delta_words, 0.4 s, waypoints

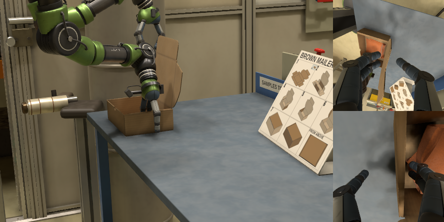R -68 501 1791, 1 100 -5, -33 6 94, 90, tips 0 -54 146, 12 53 147, -12 53 147. L -74 278 2126, 0 94 -33, 88 16 45, 34, tips 0 26 146, 12 -25 147, -12 -25 147. Base. Camera 536, -1 25 97, 100 4 0

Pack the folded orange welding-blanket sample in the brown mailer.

R left 1 down 11 tipaway 0 open 1t500500500i500500500m500500500 L right 3 away 1 tipaway 0 open 1t500500500i500501500m500500500 B500500500
